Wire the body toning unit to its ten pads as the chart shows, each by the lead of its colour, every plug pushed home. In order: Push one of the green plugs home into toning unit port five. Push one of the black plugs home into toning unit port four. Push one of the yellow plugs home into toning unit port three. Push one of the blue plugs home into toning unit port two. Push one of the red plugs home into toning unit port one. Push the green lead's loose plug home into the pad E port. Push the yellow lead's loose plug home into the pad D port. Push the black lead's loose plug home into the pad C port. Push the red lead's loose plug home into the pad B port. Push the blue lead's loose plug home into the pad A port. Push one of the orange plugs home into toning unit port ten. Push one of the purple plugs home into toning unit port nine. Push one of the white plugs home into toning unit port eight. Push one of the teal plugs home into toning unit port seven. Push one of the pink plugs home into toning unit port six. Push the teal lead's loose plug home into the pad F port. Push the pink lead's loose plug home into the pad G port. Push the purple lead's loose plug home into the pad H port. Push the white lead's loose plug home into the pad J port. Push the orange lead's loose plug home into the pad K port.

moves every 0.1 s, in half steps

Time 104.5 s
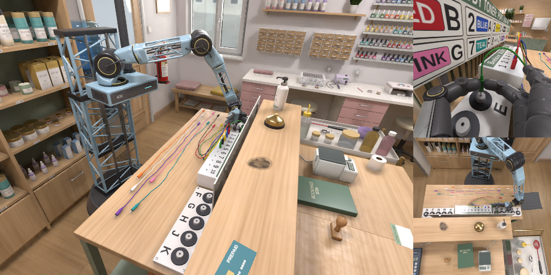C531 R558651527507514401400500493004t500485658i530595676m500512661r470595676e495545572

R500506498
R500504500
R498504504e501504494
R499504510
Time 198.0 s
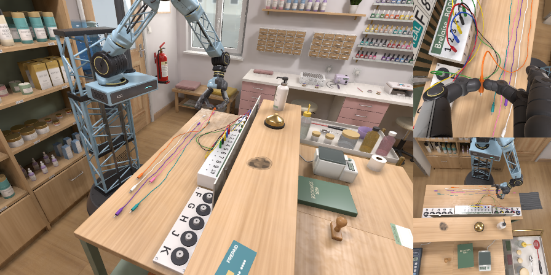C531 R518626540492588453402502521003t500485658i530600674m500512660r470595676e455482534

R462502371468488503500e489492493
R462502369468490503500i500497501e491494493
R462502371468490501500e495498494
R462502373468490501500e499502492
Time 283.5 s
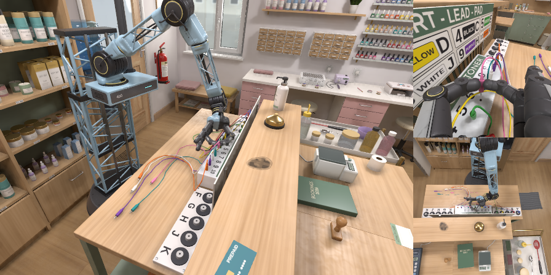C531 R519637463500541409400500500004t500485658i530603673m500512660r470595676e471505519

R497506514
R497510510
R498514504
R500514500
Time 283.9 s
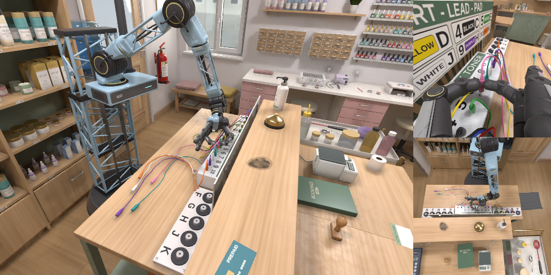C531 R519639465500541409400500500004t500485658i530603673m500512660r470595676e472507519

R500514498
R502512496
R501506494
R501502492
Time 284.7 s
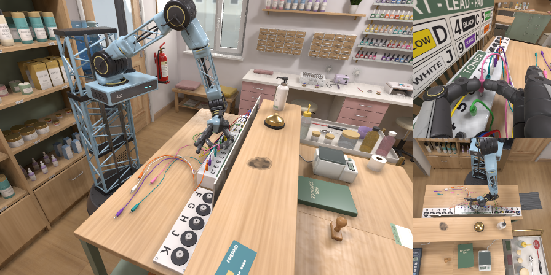C531 R520642464500541409400500500004t500485658i530603673m500512660r470595676e473509518

hold
hold
hold
hold
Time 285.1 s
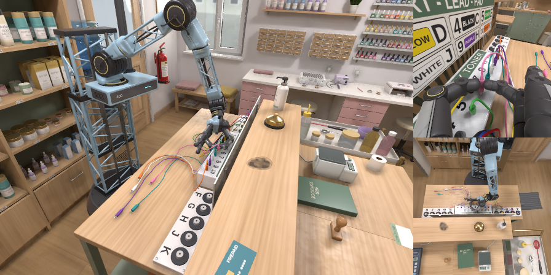C531 R519642464500541409400500500004t500485658i530603673m500512660r470595676e473509518

hold
hold
hold
hold
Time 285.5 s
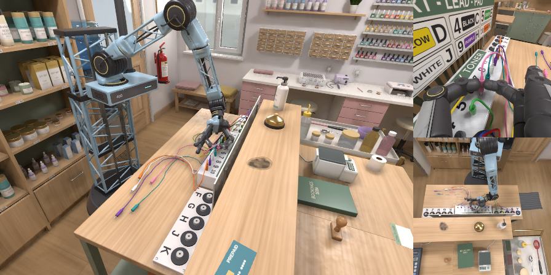C531 R519642464500541409400500500004t500485658i530603673m500512660r470595676e473509518

hold
R500502498
R500504498
R500506498
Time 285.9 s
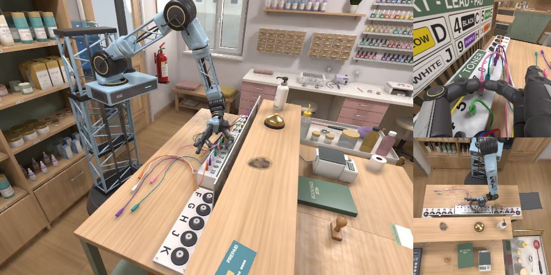C531 R520643464500541409400500500004t500485658i530603673m500512660r470595676e473509518

R500506500
hold
hold
hold
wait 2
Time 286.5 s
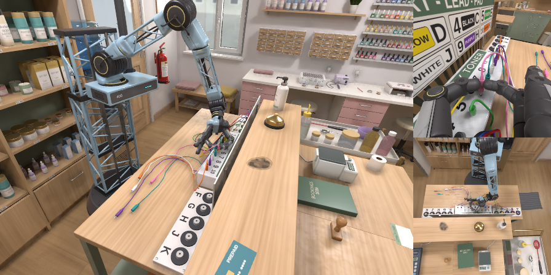C531 R520643464500541409400500500003t500485658i530603673m500512660r470595676e473509518

R500504504
R501504506
R501504508
R501504510
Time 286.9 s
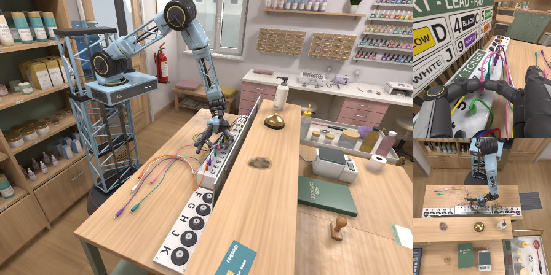C531 R520642464500541409400500500003t500485658i530603673m500512660r470595676e473509519

R501504514
R499506514
R499506514
R501506514
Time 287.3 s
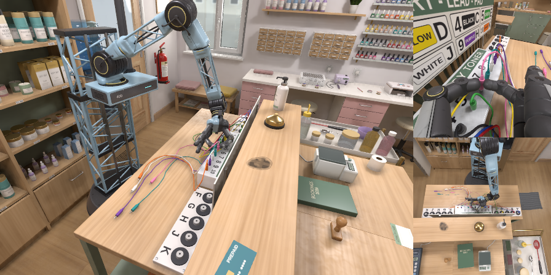C531 R519643466500541409400500500004t500485658i530603673m500512661r470595676e474509520

R501508514
R501508514
R501506510
hold
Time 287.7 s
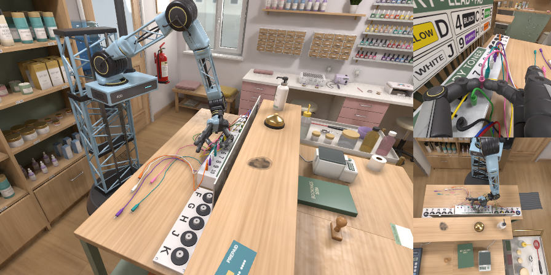C531 R520643468500541409400500500004t500485658i530603673m500512661r470595676e475510520

hold
hold
hold
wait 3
R500508502
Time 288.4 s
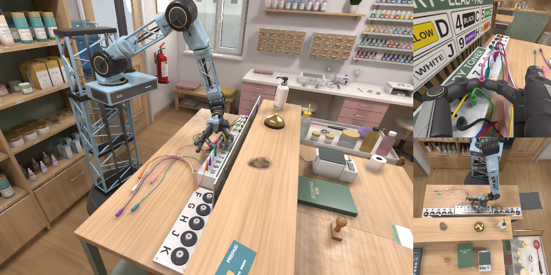C531 R520643468500541409400500500004t500485658i530603673m500512661r470595676e475510520

R500510502
R500510502
R500508502
hold
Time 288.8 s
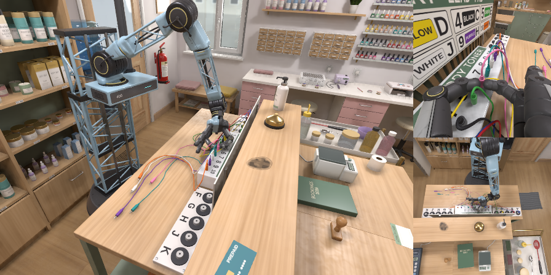C531 R520644468500541409400500500004t500485658i530603673m500512661r470595676e475511520

hold
hold
hold
R500506502t500512492m500481488r500501500
R500510502t500514491m500477485
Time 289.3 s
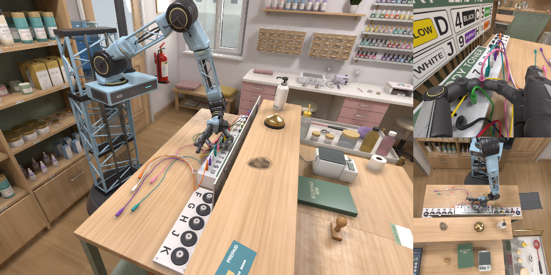C531 R520644468500541409400500500004t500485658i530603673m500512661r470595676e475511520

Rt500515491r500499500
Rt500514491r500499500
R500504500t500510493m500484489r500507496e501506494
R500500500t500501497i500512491m500496496r500520489
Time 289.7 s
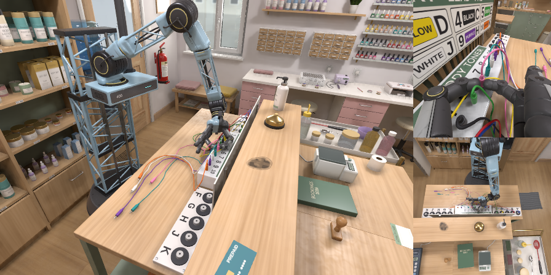C531 R520645468500541409400500500004t500485658i530603673m500512660r470596675e475511520

R500496498500500502500t500495499i500520485m500505499r500522487
R500494496504500502500t500495500m500507500r500520487
R499490492506500499500t500494500m500507501r500513490
R497490488508500499500t500496501i500508493m500503501
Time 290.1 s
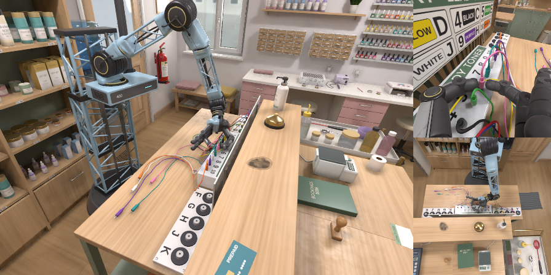C531 R520644467499543410400499500012t500481658i530619662m500517660r470619661e473509519

R499492490508500499500t500499500
R499494494i500505496
hold
R500500500i500502498
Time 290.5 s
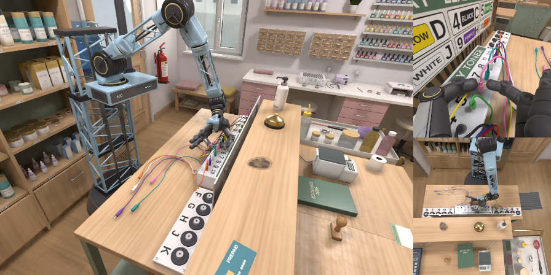C531 R519643466500547412400500501016t500479658i530624658m500518660r470625657e471507517

Rt500502500m500498500
Rt500505500m500495500
Rm500495500
Rt500504500m500495500
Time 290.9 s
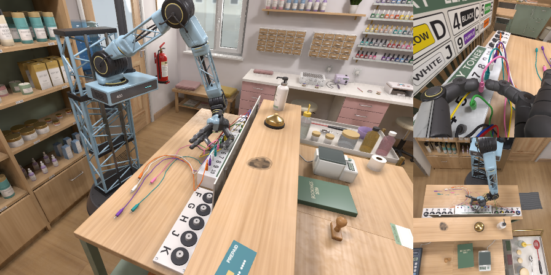C531 R519643466500547412400500500009t500482658i530625657m500515660r470625657e471507517

Rt500499500m500499499
Rt500504497i500497503m500491495r500498502
Rt500509494i500493506m500484489r500494505
Rt500513492i500493506m500479486r500491508
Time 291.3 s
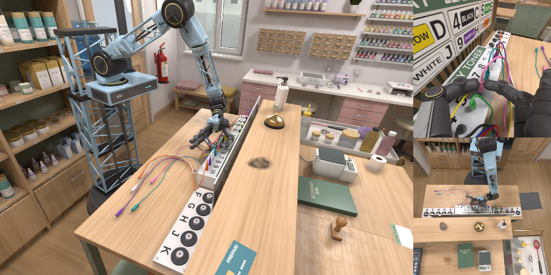C531 R519643466500547412400500500006t500483657i530622659m500513659r470623659e471507517

Ri500492506m500481488r500492507
R500504500t500513493i500492506m500480488r500492506
R500508500t500511494i500492506m500482490r500492506
R500512500t500509496i500492505m500485493r500494504
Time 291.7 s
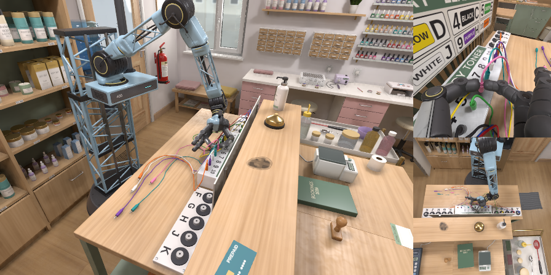C531 R519643466500547412400500501005t500484656i530612667m500512659r470610669e471507517

R498516500t500510495i500492505m500483491
R498518500t500512494i500493504m500481489
R498518500i500492504m500480489r500497502
R500514500r500496502
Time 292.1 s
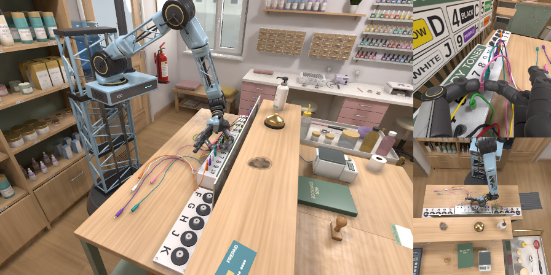C531 R519644466500547412400500501005t500484656i530603673m500512659r470607670e472508517

R498514500i500494503
R498514500500500502500i500494503m500479488r500498501
Rr500496502
hold
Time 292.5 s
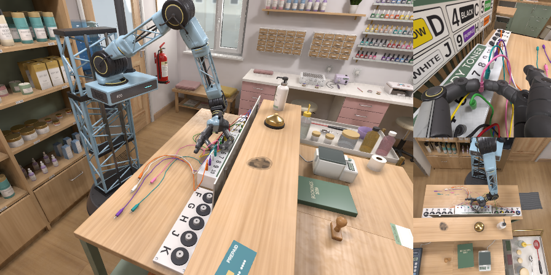C531 R519644466500547412400500501005t500484656i530596676m500512659r470604672e472508517

hold
R498506500t500506497m500489495r500501500
R498498500t500499500i500501500m500499500r500502499
Rm500499500r500502499
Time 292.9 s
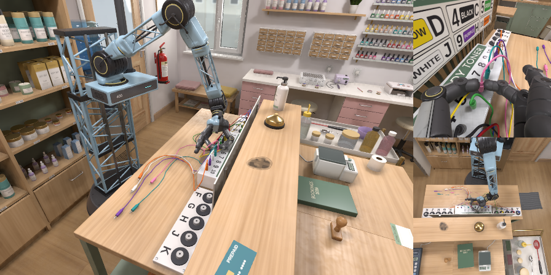C531 R519644466499548412400500500006t500483657i530595676m500513659r470602674e472507517

R500500500m500500499
R500500500t500500499m500500499
Rt500499499m500501499
Rt500498499m500502499
Rt500498500m500502500
R500498502t500499500m500501500
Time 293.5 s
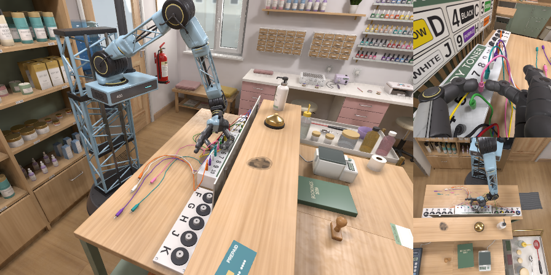C531 R519644466499547412400500501012t500480656i530596676m500516659r470602673e472508517

R501488506t500500501i500508496r500507496
R499474510500500500500t500501501i500515491m500501501r500513491
R488456517506502499500i500516491r500512491e470458501
R474442519512506497500i500515490r500511492e449436495
